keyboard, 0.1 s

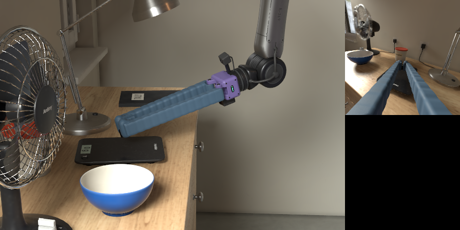R -117 462 1372, -89 26 -36, -38 -1 93, 5. Camera 539, 0 30 95, 100 1 0

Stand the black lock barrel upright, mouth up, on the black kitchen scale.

> d2 f4 k1 j3 x2
